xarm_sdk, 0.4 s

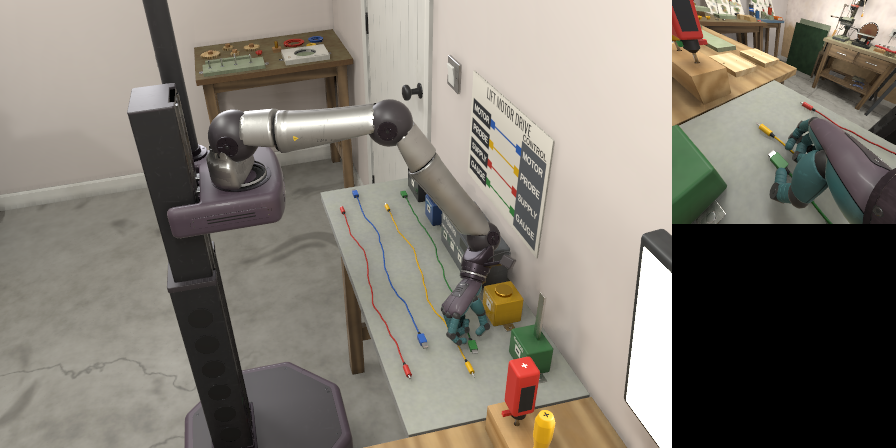R 512 -345 17, 15 -42 -90, -94 -34 0, 17, tips 17 25 106, 17 69 108, 6 43 74, -10 40 66, -21 39 60. Base. Camera 83 -1287 1044, 12 82 -56, 98 -19 -7
arm.set_servo_cartesian([511.9, -345.0, 16.6, 179.9, -26.3, -70.1])
arm.set_gripper_position(147)
arm.move_thumb(16.6, 24.6, 106.3)
arm.move_index(17.0, 69.1, 107.6)
arm.move_middle(6.0, 43.2, 74.3)
arm.move_ring(-9.9, 40.0, 66.2)
arm.move_little(-21.2, 39.2, 59.8)
base.move(0.0, 0.0, 0.0)

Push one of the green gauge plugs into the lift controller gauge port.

arm.set_servo_cartesian([511.1, -345.5, 17.9, 179.9, -26.3, -70.1])
arm.set_gripper_position(144)
arm.move_thumb(16.6, 25.0, 106.3)
arm.move_index(17.3, 69.1, 107.1)
arm.move_middle(6.7, 43.3, 73.9)
arm.move_ring(-9.9, 40.1, 65.4)
arm.move_little(-20.5, 39.2, 59.9)
